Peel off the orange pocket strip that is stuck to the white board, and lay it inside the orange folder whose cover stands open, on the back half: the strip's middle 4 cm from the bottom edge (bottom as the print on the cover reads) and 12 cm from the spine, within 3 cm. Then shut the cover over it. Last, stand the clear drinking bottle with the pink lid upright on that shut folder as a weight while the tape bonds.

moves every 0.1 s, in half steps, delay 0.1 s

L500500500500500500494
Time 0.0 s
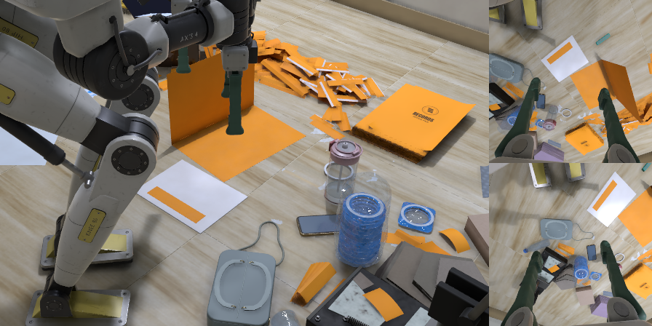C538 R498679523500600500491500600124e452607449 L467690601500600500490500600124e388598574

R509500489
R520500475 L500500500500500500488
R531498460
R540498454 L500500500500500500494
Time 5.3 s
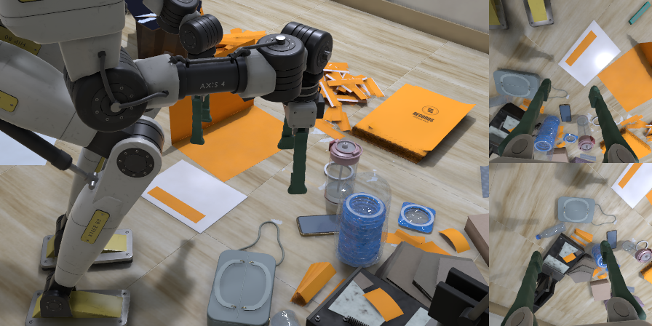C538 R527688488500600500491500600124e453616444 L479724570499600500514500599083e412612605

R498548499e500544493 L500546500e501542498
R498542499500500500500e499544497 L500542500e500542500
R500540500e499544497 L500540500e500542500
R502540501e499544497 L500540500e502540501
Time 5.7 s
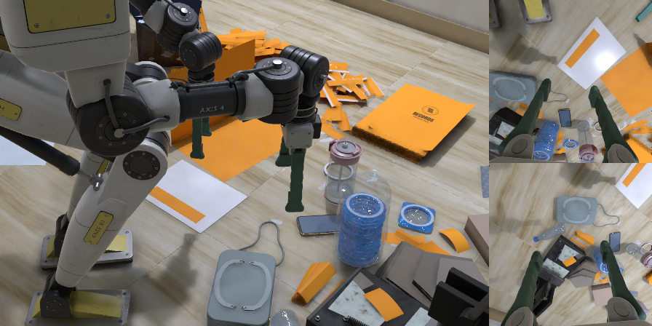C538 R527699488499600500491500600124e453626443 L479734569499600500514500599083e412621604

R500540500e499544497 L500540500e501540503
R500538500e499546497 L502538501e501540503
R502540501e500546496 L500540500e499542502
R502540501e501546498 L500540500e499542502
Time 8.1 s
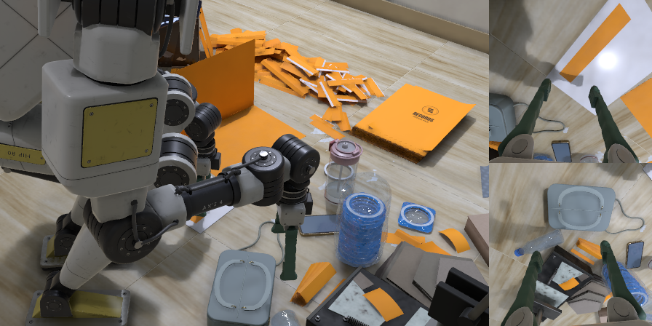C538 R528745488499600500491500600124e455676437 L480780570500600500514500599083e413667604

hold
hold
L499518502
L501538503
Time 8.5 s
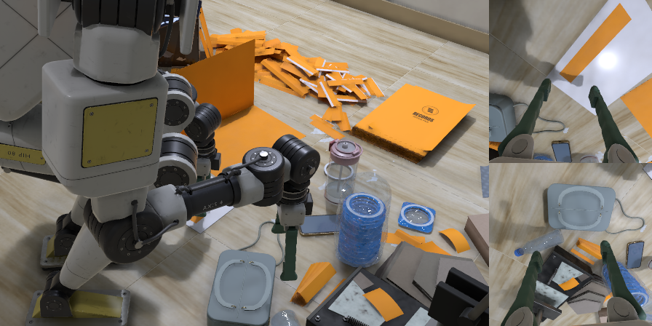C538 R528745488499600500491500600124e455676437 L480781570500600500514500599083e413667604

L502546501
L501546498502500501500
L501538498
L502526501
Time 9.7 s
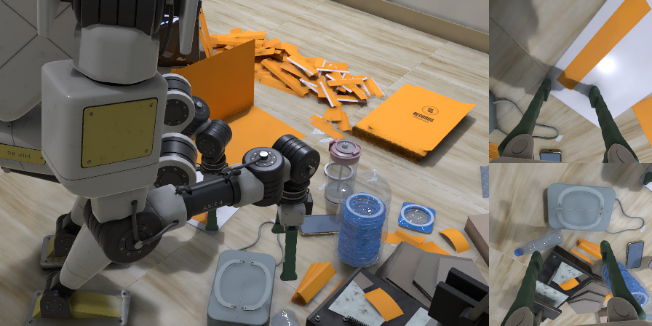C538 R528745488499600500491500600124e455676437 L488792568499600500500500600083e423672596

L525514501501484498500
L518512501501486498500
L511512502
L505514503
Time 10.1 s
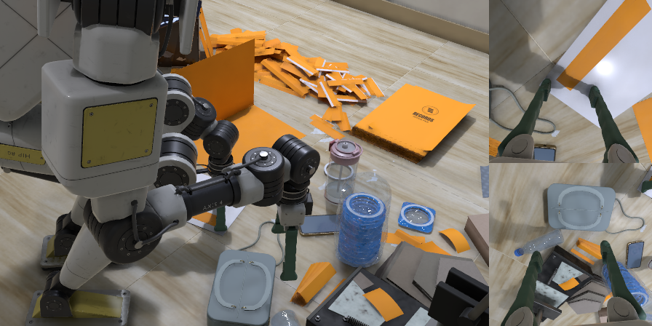C538 R528745488499600500491500600124e455676437 L492792568500600500491500600083e425673593

hold
hold
L503500502
L503488499
L505478484502500501500
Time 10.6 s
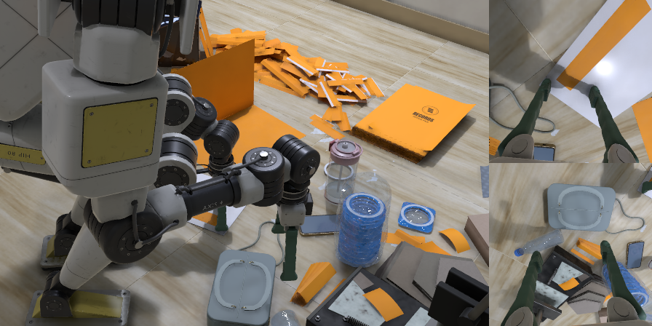C538 R528745488499600500491500600124e455676437 L492792568500600500491500600083e425673592

L507476469
L512482465
L511488470501502498500
L507494481
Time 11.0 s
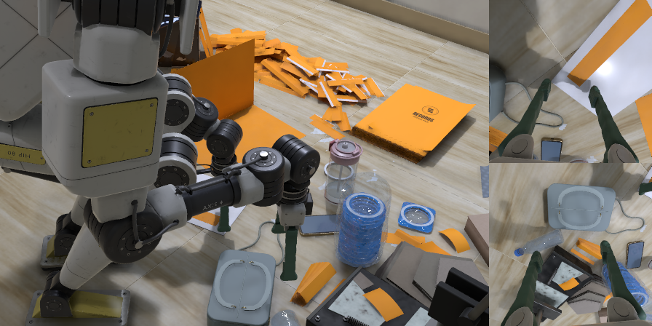C538 R528745488499600500491500600124e455676437 L494787562500600501491499600083e426673591

R500500500
hold
hold
L501510498
L504520498500498500500
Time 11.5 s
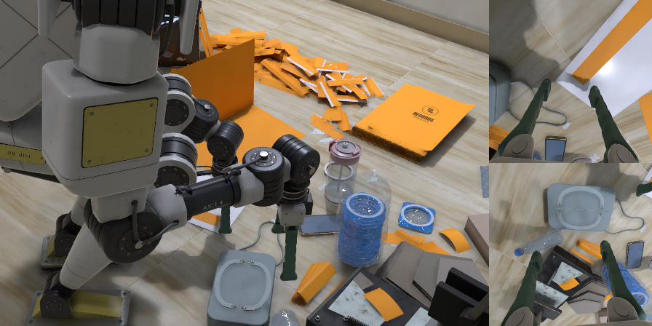C538 R528745488499600500491500600124e455676437 L495787561500600501492499600083e427673591

L503524499
L500522500
L500518500
L501516498500500500485
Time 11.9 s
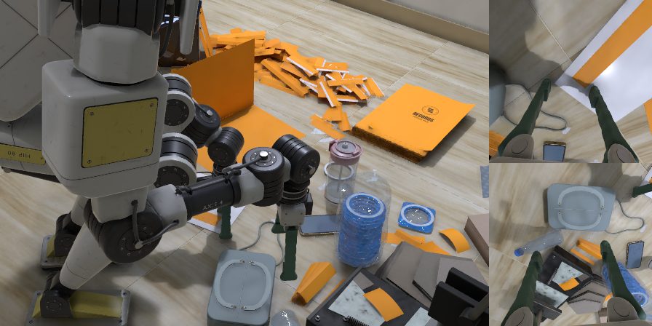C538 R528745488499600500491500600124e455676437 L495792560500600502491498600083e429674589

hold
L501512498497500501476
L500512496497500501500
L498514492498500499490
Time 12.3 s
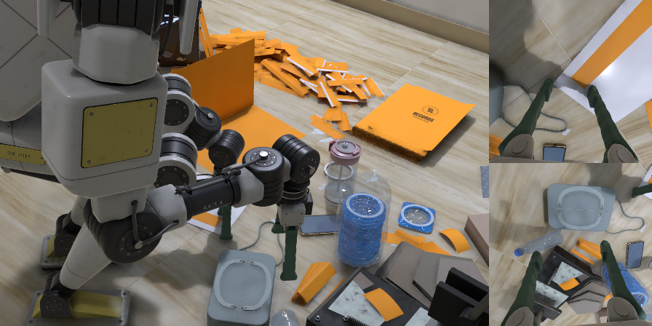C538 R528745488499600500491500600124e455676437 L495792560499600503491497600072e431674589

L496514495500500500490
L496514491500500500490
L497514486502500501490
L498514485
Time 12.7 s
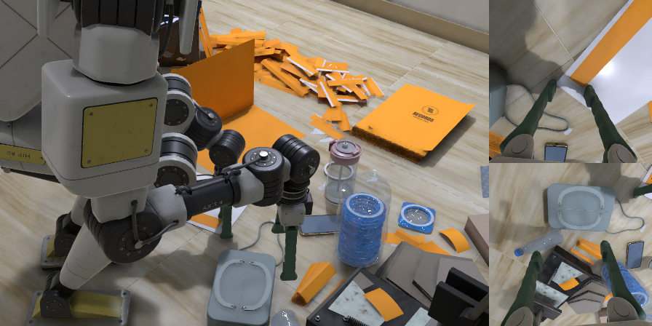C538 R528745488499600500491500600124e455676437 L496792559500600502491498600061e431674588

L497514486
L497516486503500499500
L498516485
L495516492502500501474
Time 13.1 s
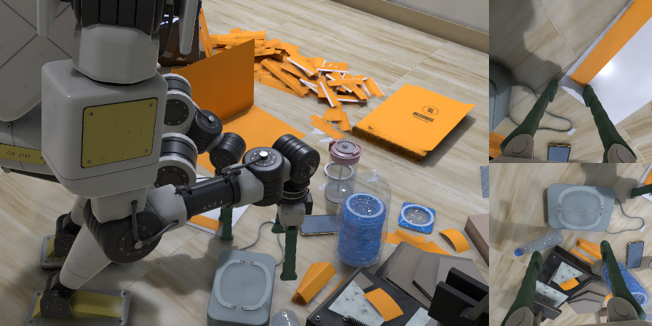C538 R528745488499600500491500600124e455676437 L496792556500600503491497600050e432675587

L496516491
hold
hold
hold
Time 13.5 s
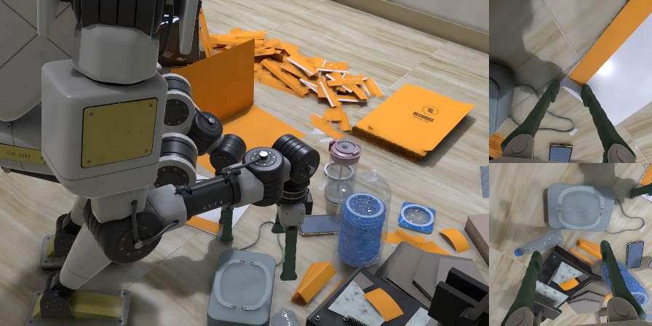C538 R528745488499600500491500600124e455676437 L496792555500600503491497600042e433675586

hold
hold
hold
hold
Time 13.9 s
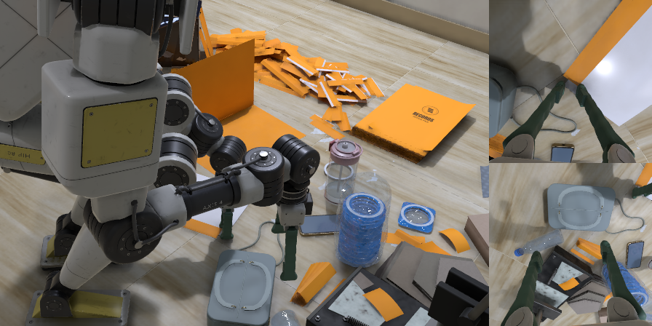C538 R528745488499600500491500600124e455676437 L496792554500600503491497600025e433675586

L495496504503504499505
L493480503503508499507
L492478502500518500500
L484486507502530501500
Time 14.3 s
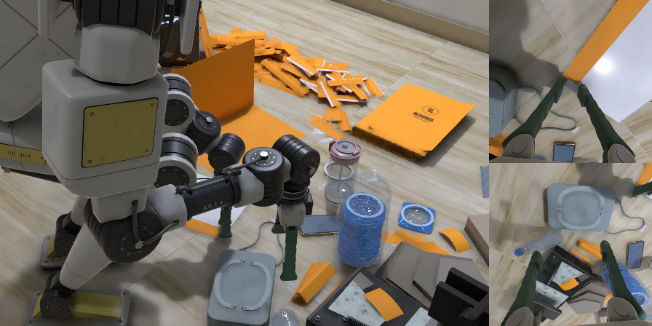C538 R528745488499600500491500600124e455676437 L495790554500600504496496600032e432675588

L481494507502536501500
L480498509500536500503
L480498509500536500500
L480500506500534500500
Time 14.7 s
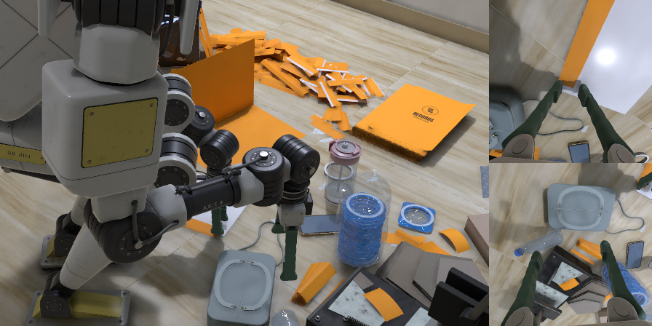C538 R528745488499600500491500600124e455676437 L491789556501600505522495597035e431674595

L485508505500526500500
L491514504500518500500
L495520501500510500500
L497520501500502500493
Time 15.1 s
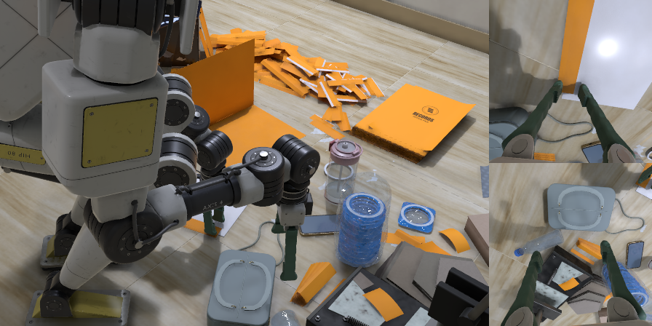C538 R528745488499600500491500600124e455676437 L488791557502600505540495592035e431673600

L499512497500500500500
L499506497500500500486
L501506498
L499506497504500498493
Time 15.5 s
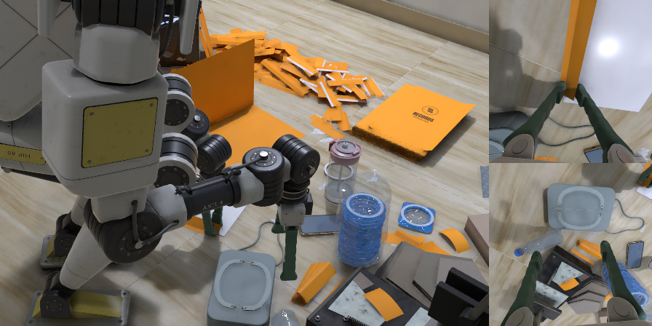C538 R528745488499600500491500600124e455676437 L488793557502600505540495591020e432674599

L497506493504500498500
L495506492504498498493
L495506492505498499500e513502498
L497506493505500499493
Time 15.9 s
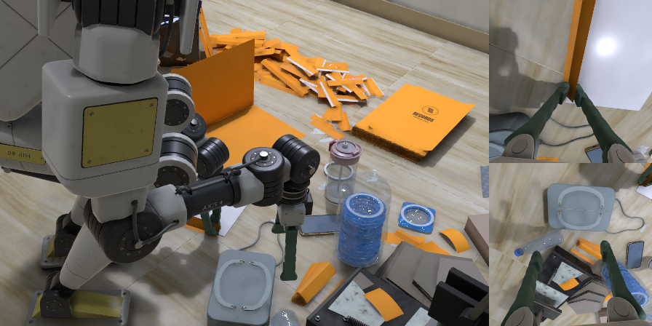C538 R528745488499600500491500600124e455676437 L487793555503600508540492591006e433674598

L496506491
L495506490
hold
L498504496
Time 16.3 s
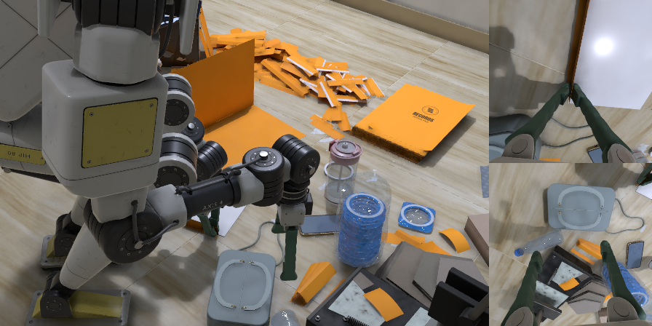C538 R528745488499600500491500600124e455676437 L487793554504599510540490591000e435674598

L498492496
L498476499
L501464510
L502460515
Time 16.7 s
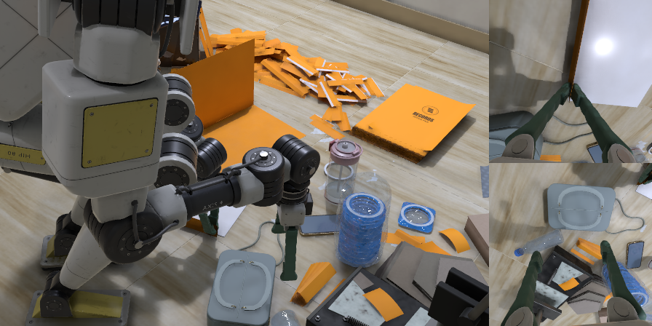C538 R528745488499600500491500600124e455676437 L487790554504599509540490591000e434674599

L500464523
L503472523
L501486514
hold
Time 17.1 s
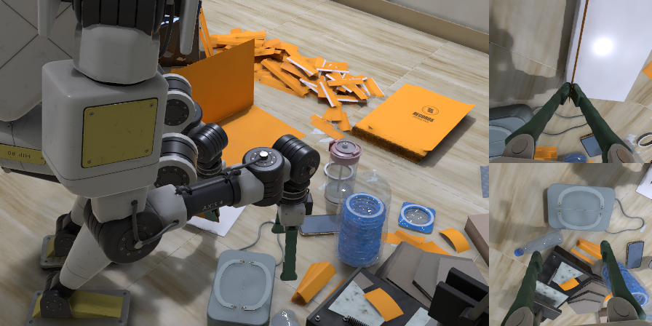C538 R528745488499600500491500600124e455676437 L487783558504600509540490591000e430672605

hold
hold
L500498519500502500500
L501496540499508502500
L501496559496512502500
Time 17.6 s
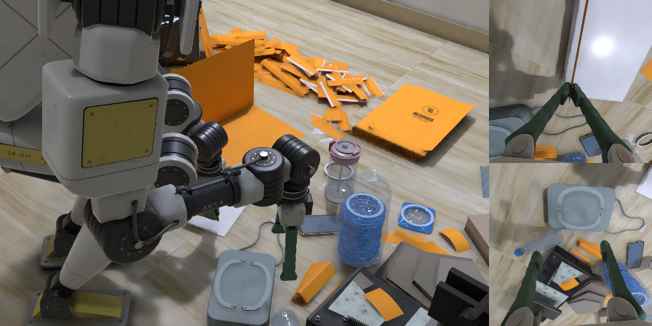C538 R528745488499600500491500600124e455676437 L487782560504599510541490591000e430672607

L500494573496514502500
L499494586496516502500
L501494592496518502500
L501498594496518502500e482478541
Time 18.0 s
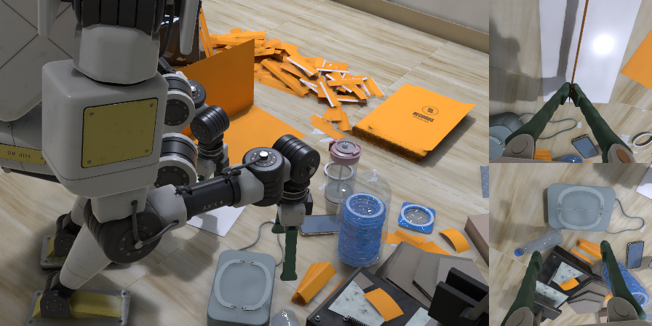C538 R528745488499600500491500600124e455676437 L487781575503600507551493586000e423668614

L501504594496518502500e493480543
L500508596495518504500
L500510593495518504500
L500512589496516502500
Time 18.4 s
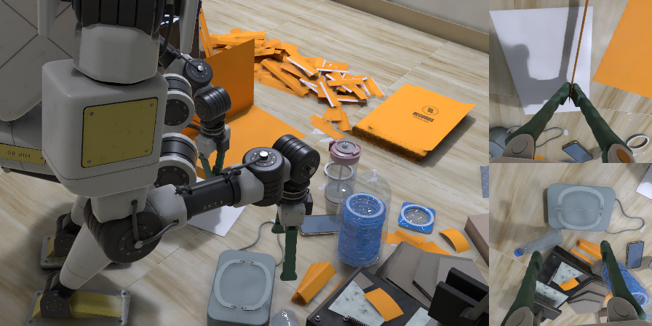C538 R528745488499600500491500600124e455676437 L487782597502600503562496578000e421664623

L501512580496514502500
L501510564496512502500
L501508545499510502500
L502504524
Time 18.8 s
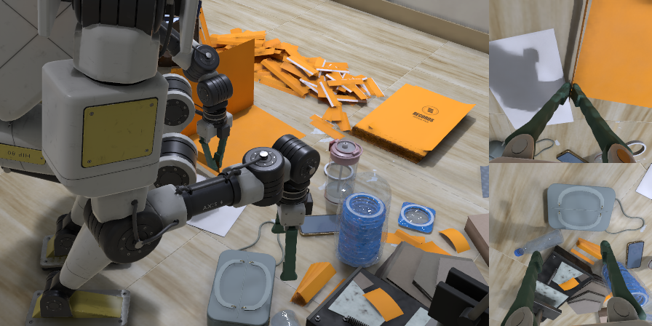C538 R528745488499600500491500600124e455676437 L486784614500600500571500571000e424661630

hold
L500500500500500500500
hold
L502502501
L508512507
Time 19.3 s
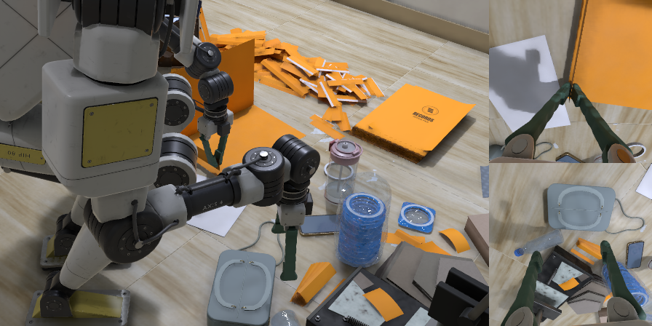C538 R528745488499600500491500600124e455676437 L487785617500600500572500569000e425661632

L513522513
L517524515
L515520514
L513518510
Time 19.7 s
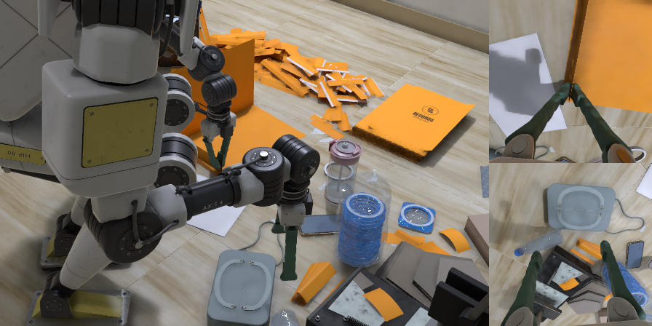C538 R528745488499600500491500600124e455676437 L489788620499600501572500569000e429662631

L510518511
L513516510
L511514509499500497510
L509508508500500496509
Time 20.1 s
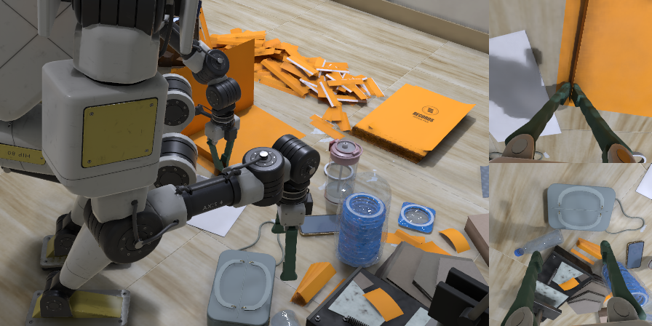C538 R528745488499600500491500600124e455676437 L492792622499600501572500569000e434664630

L509500508503502495524
L508500510503502495500
L510500511502500497526
L511500513
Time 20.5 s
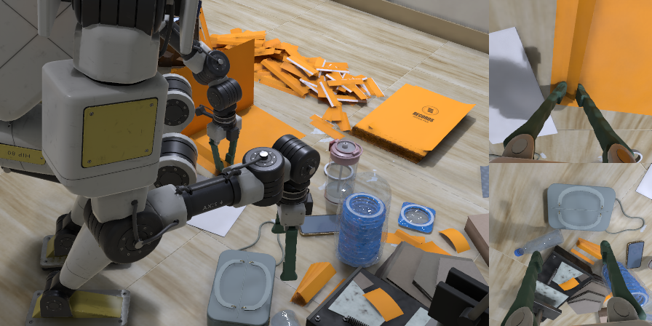C538 R528745488499600500491500600124e455676437 L494792624502600502573497569021e434663630

L508502510
L504502505
L502502504500500500500
hold
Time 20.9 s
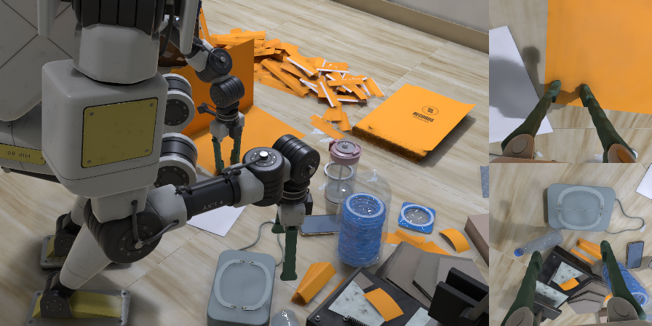C538 R528745488499600500491500600124e455676437 L496792626502600502572497569042e435663631

hold
L500490500500492496500
L499476502501486491500
L492468502501480487500
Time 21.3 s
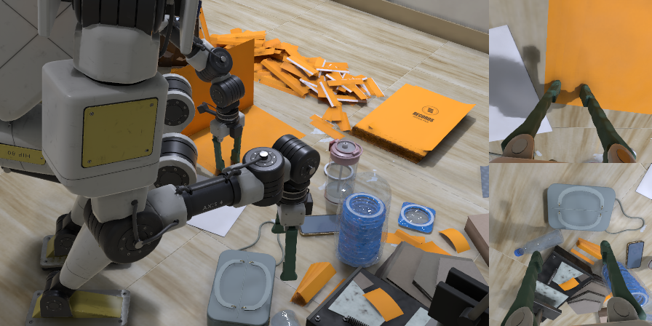C538 R528745488499600500491500600124e455676437 L496791626503600502571496571042e434663631

L482464503499472483500
L466468505497470482500
L455472508498468480500
L448476508500468481500
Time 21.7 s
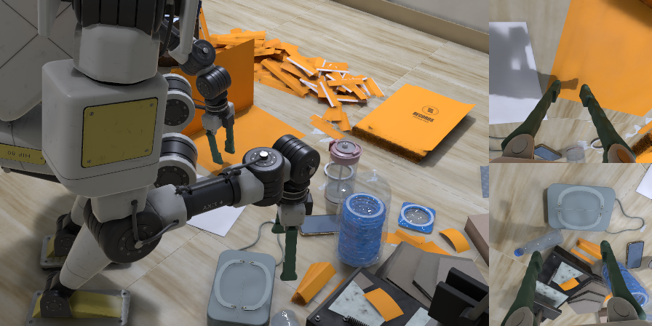C538 R528745488499600500491500600124e455676437 L492784626514599503555490583042e420659632

L448476508500468481500
L451476508499468478500
L448474508499468478500
L448474508498468480500
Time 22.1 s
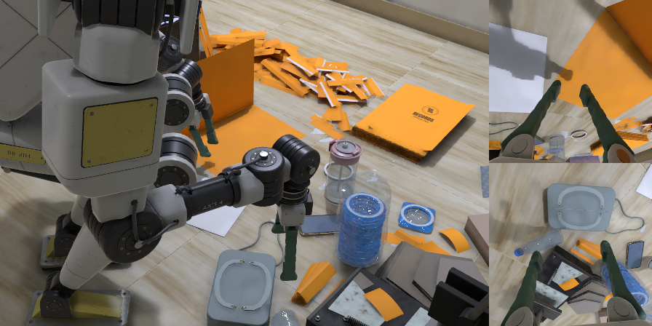C538 R528745488499600500491500600124e455676437 L481778628527596507531484594042e402652629

L448476508500468481500
L450476509501466479500
L449474511501466479500
L451472512500468481500
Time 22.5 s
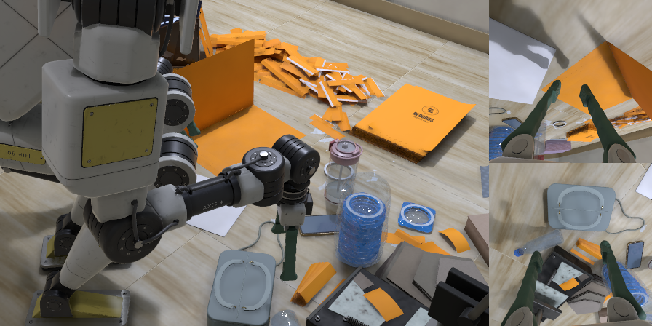C538 R528745488499600500491500600124e455676437 L469772630538591515504482598042e387645621

L454470514500468481500
L457470516501468479500
L460468520501468479500
L462464524498468480500
